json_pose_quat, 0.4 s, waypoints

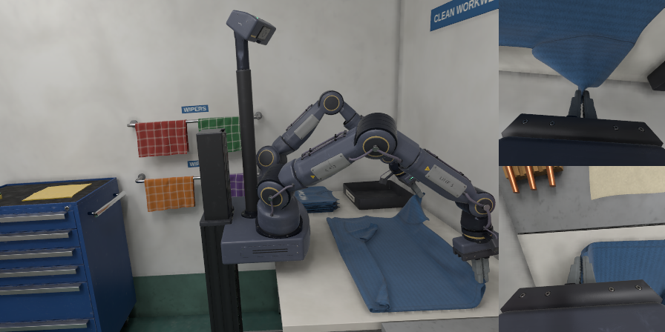R 592 -376 886, 17 0 -99, -99 0 -17, 3. L 663 130 957, 59 0 -81, 0 100 0, 4. Base. Camera 11 -1197 1420, -3 97 -22, 100 2 -7
{"right": {"position": [0.592, -0.376, 0.886], "rotation": [0.061, -0.705, 0.704, -0.058], "gripper": 0.003}, "left": {"position": [0.663, 0.130, 0.957], "rotation": [0.308, 0.002, 0.951, 0.000], "gripper": 0.004}, "base": [0.000, 0.000, 0.000]}

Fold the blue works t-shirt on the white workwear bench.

{"right": {"position": [0.567, -0.376, 0.893], "rotation": [0.086, -0.702, 0.702, -0.082], "gripper": 0.002}, "left": {"position": [0.617, 0.130, 0.970], "rotation": [0.320, -0.001, 0.947, -0.001], "gripper": 0.001}}
